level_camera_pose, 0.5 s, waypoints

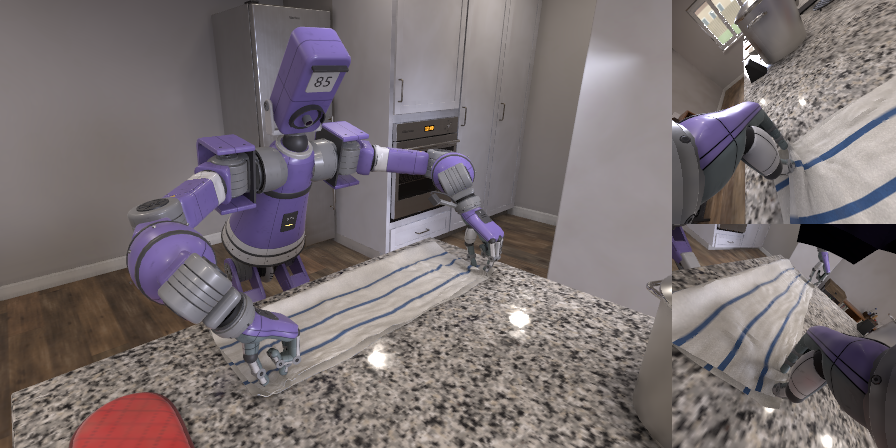R -109 448 531, 2 100 -3, 78 0 63, 10, tips 15 30 125, 15 64 125, 7 44 75, -10 40 66. L 350 447 909, 0 100 0, -62 0 79, 10, tips 15 -29 124, 15 -64 125, 6 -44 74, -10 -40 66. Camera 476, -1 34 94, 100 2 0
R473612383502600497578500563010t500500500i500500500m500500500r500500500 L588612477500600500438500579010t500500500i500500500m500500500r500500500

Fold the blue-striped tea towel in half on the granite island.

R473615383502600497578500563010i499500501 L586614476500600500438500579010t500499500
